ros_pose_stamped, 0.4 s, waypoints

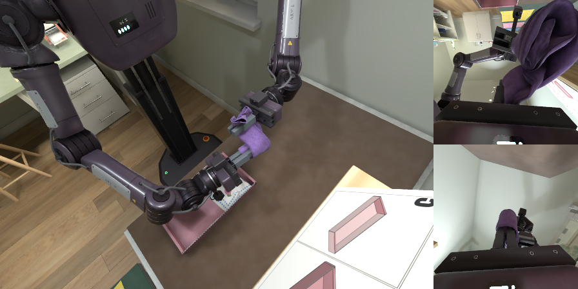R 507 17 239, 17 98 6, -92 18 -34, 4. L 464 3 314, -2 -100 2, 99 -2 15, 4. Base. Camera 696 -196 736, -46 28 -84, 68 72 -14
right_pose: {position: {x: 0.5068, y: 0.0171, z: 0.2392}, orientation: {x: -0.525, y: 0.438, z: 0.366, w: 0.631}}
right_gripper: {position: 0.0037}
left_pose: {position: {x: 0.4644, y: 0.0026, z: 0.3142}, orientation: {x: 0.533, y: 0.451, z: -0.473, w: 0.537}}
left_gripper: {position: 0.0044}
base: {forward: 0.0000, left: 0.0000, turn_left: 0.000}

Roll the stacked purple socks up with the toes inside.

right_pose: {position: {x: 0.5068, y: 0.0173, z: 0.2392}, orientation: {x: -0.525, y: 0.438, z: 0.367, w: 0.631}}
right_gripper: {position: 0.0000}
left_pose: {position: {x: 0.4469, y: 0.0056, z: 0.2985}, orientation: {x: 0.564, y: 0.413, z: -0.436, w: 0.567}}
left_gripper: {position: 0.0000}
